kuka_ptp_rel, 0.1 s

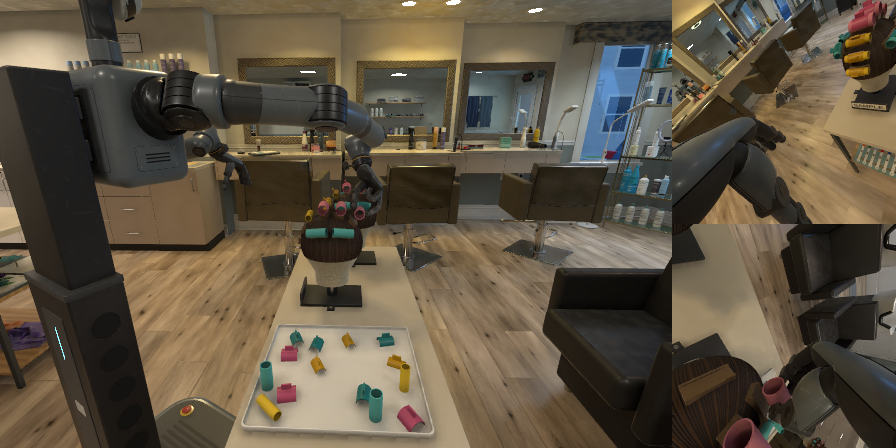R joints 63 70 -72 68 -108 101 -128, 502 -422 304, -71 5 -70, 41 -78 -48, 23, tips 18 26 123, 25 68 125, 6 65 124, -14 43 56. L joints 24 47 -42 131 20 -89 62, 506 129 332, 0 0 -100, -100 0 0, 96, tips 17 13 122, 29 -106 123, 6 -107 125, -18 -107 121. Torso joints 776. Base. Camera -381 -857 568, 82 49 -30, 51 -86 -1

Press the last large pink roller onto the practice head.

R: GRIP(8.6)
